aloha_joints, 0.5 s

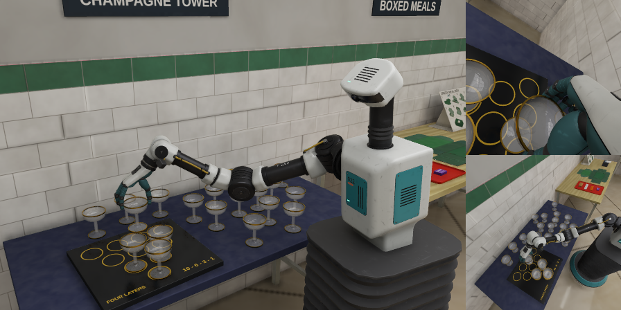R joints 58 36 66 33 -85 -11, 620 -523 194, 0 0 -100, 100 -6 0, 79, tips 15 1 124, 21 95 126, 4 95 125, -13 91 122, -28 91 109. Torso joints 261. Base. Camera 819 786 825, -38 -86 -33, -92 40 0
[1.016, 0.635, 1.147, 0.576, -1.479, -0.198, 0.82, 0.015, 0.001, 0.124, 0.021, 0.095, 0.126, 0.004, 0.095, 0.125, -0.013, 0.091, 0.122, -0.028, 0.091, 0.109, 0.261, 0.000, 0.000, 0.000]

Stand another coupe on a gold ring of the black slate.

[0.907, 0.575, 1.159, 0.599, -1.380, -0.252, 0.67, 0.015, 0.020, 0.124, 0.020, 0.085, 0.127, 0.004, 0.089, 0.125, -0.012, 0.088, 0.122, -0.028, 0.091, 0.109, 0.261, 0.000, 0.000, 0.000]
